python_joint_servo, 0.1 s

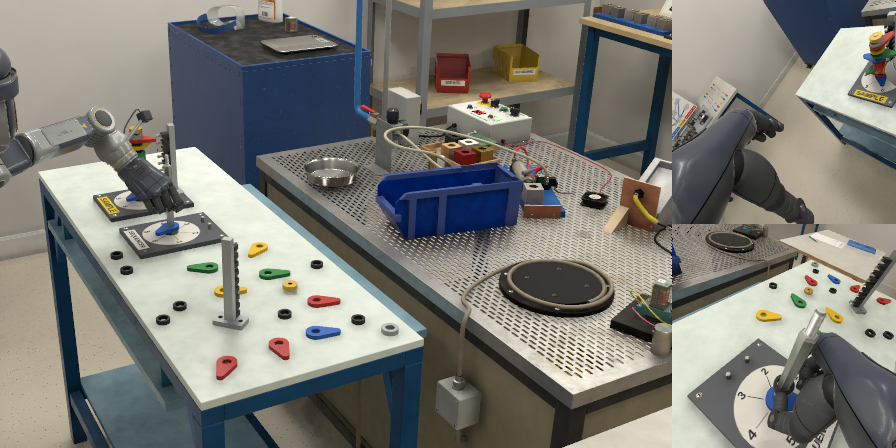R joints -18 55 66 56 -91 -79 118, 545 -434 67, 28 -29 -91, -72 -70 0, 11, tips 17 28 106, 17 64 108, 6 44 67, -10 41 60, -21 40 54. L joints 7 105 -81 89 -112 94 -100, 492 -50 341, 0 0 -100, -100 0 0, 96, tips 15 12 123, 21 -106 124, 4 -106 125, -13 -107 122, -28 -104 102. Torso joints 647. Base. Camera -1335 -691 886, 91 -5 -41, -5 -100 2
right.servo_j([-0.313, 0.963, 1.148, 0.969, -1.587, -1.376, 2.067])
right.gripper.move(0.011)
right.move_thumb(0.017, 0.028, 0.106)
right.move_index(0.017, 0.064, 0.108)
right.move_middle(0.006, 0.044, 0.067)
right.move_ring(-0.010, 0.041, 0.060)
right.move_little(-0.021, 0.040, 0.054)
left.servo_j([0.116, 1.839, -1.409, 1.550, -1.948, 1.646, -1.741])
left.gripper.move(0.096)
left.move_thumb(0.015, 0.012, 0.123)
left.move_index(0.021, -0.106, 0.124)
left.move_middle(0.004, -0.106, 0.125)
left.move_ring(-0.013, -0.107, 0.122)
left.move_little(-0.028, -0.104, 0.102)
torso.move(0.647)
base.move(0.000, 0.000, 0.000)

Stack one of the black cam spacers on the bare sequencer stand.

right.servo_j([-0.292, 0.931, 1.147, 0.905, -1.576, -1.345, 2.131])
right.gripper.move(0.008)
right.move_thumb(0.017, 0.029, 0.105)
right.move_index(0.019, 0.060, 0.106)
right.move_ring(-0.010, 0.041, 0.059)
right.move_little(-0.021, 0.040, 0.055)
